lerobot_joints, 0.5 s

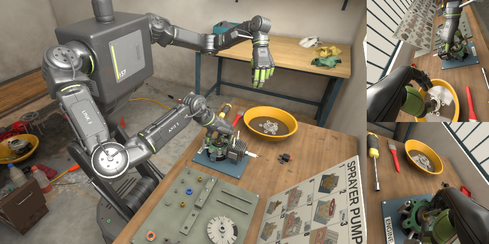R joints 53 23 -70 106 40 -69 30, 451 31 891, 0 1 -100, 72 70 1, 18, tips 18 24 106, 17 70 107, 6 44 75, -10 41 64, -22 39 58. L joints 49 52 -25 95 87 -88 -33, 493 282 1032, 2 -1 -100, -48 87 -2, 26, tips 15 -26 124, 23 -67 125, 6 -67 125, -10 -40 66, -21 -39 60. Torso joints 450. Base. Camera 662 -599 1476, -40 69 -60, 87 49 -2
{"right_j1.pos": 53.4, "right_j2.pos": 23.2, "right_j3.pos": -69.5, "right_j4.pos": 106.0, "right_j5.pos": 40.2, "right_j6.pos": -69.2, "right_j7.pos": 30.5, "right_grip.pos": 19, "right_thumb_x.pos": 17.5, "right_thumb_y.pos": 23.8, "right_thumb_z.pos": 106.5, "right_index_x.pos": 16.9, "right_index_y.pos": 70.1, "right_index_z.pos": 107.4, "right_middle_x.pos": 6.0, "right_middle_y.pos": 43.5, "right_middle_z.pos": 74.6, "right_ring_x.pos": -10.3, "right_ring_y.pos": 41.2, "right_ring_z.pos": 63.8, "right_little_x.pos": -21.6, "right_little_y.pos": 39.5, "right_little_z.pos": 57.7, "left_j1.pos": 48.9, "left_j2.pos": 51.8, "left_j3.pos": -25.1, "left_j4.pos": 95.3, "left_j5.pos": 87.2, "left_j6.pos": -88.4, "left_j7.pos": -32.9, "left_grip.pos": 27, "left_thumb_x.pos": 15.3, "left_thumb_y.pos": -26.2, "left_thumb_z.pos": 124.1, "left_index_x.pos": 23.3, "left_index_y.pos": -67.3, "left_index_z.pos": 124.9, "left_middle_x.pos": 6.3, "left_middle_y.pos": -67.2, "left_middle_z.pos": 125.1, "left_ring_x.pos": -10.2, "left_ring_y.pos": -39.9, "left_ring_z.pos": 66.0, "left_little_x.pos": -21.2, "left_little_y.pos": -39.5, "left_little_z.pos": 59.6, "t1.pos": 449.6, "forward.pos": 0.0, "left.pos": 0.0, "turn_left.pos": 0.0}

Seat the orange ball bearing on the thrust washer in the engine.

{"right_j1.pos": 58.7, "right_j2.pos": 23.3, "right_j3.pos": -67.7, "right_j4.pos": 109.0, "right_j5.pos": 45.4, "right_j6.pos": -74.3, "right_j7.pos": 31.9, "right_grip.pos": 19, "right_thumb_x.pos": 17.5, "right_thumb_y.pos": 24.0, "right_thumb_z.pos": 107.3, "right_index_x.pos": 16.9, "right_index_y.pos": 69.1, "right_index_z.pos": 107.4, "right_middle_x.pos": 6.0, "right_middle_y.pos": 43.4, "right_middle_z.pos": 74.0, "right_ring_x.pos": -10.3, "right_ring_y.pos": 40.2, "right_ring_z.pos": 65.6, "right_little_x.pos": -20.8, "right_little_y.pos": 39.4, "right_little_z.pos": 59.3, "left_j1.pos": 49.0, "left_j2.pos": 51.8, "left_j3.pos": -25.1, "left_j4.pos": 95.3, "left_j5.pos": 87.2, "left_j6.pos": -88.5, "left_j7.pos": -32.9, "left_grip.pos": 27, "left_thumb_x.pos": 15.2, "left_thumb_y.pos": -25.7, "left_thumb_z.pos": 124.6, "left_index_x.pos": 23.3, "left_index_y.pos": -67.5, "left_index_z.pos": 124.9, "left_middle_x.pos": 6.3, "left_middle_y.pos": -67.8, "left_middle_z.pos": 125.1, "left_ring_x.pos": -10.3, "left_ring_y.pos": -40.1, "left_ring_z.pos": 65.2, "left_little_x.pos": -20.9, "left_little_y.pos": -39.5, "left_little_z.pos": 59.8, "t1.pos": 448.9, "forward.pos": 0.0, "left.pos": 0.0, "turn_left.pos": 0.0}
